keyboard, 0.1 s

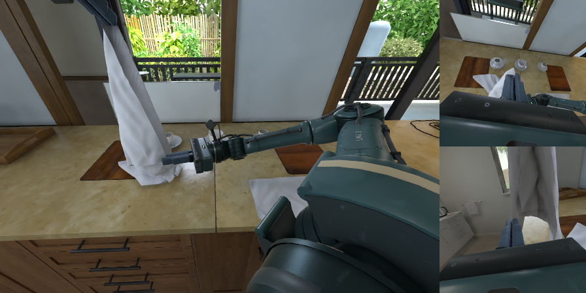R -148 289 368, -96 0 -27, -27 1 96, 2. L -216 -29 406, 9 57 81, 99 -1 -11, 2. Head -47 34. Camera 527, 0 55 83, 100 0 0

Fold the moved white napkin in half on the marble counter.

R> d3 r4 w4 e1 x2 L> a2 f4 s2 e1 x2
